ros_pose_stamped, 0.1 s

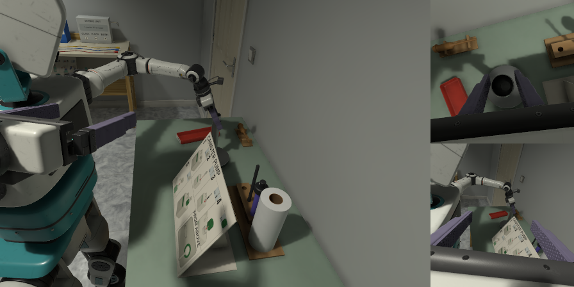R 284 -136 572, 17 94 -30, 99 -16 6, 128. L 539 473 211, 46 5 -89, 11 -99 0, 53. Base. Camera 474 -481 784, 5 81 -58, 100 0 9
right_pose: {position: {x: 0.2840, y: -0.1363, z: 0.5719}, orientation: {x: -0.602, y: -0.535, z: -0.466, w: 0.366}}
right_gripper: {position: 0.1280}
left_pose: {position: {x: 0.5393, y: 0.4731, z: 0.2114}, orientation: {x: -0.970, y: -0.054, z: -0.236, w: 0.011}}
left_gripper: {position: 0.0531}
base: {forward: 0.0000, left: 0.0000, turn_left: 0.000}

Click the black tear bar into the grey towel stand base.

right_pose: {position: {x: 0.2841, y: -0.1364, z: 0.5718}, orientation: {x: -0.602, y: -0.535, z: -0.466, w: 0.366}}
left_pose: {position: {x: 0.5393, y: 0.4731, z: 0.2414}, orientation: {x: -0.970, y: -0.054, z: -0.235, w: 0.011}}
base: {forward: -0.0002, left: 0.0000, turn_left: 0.000}
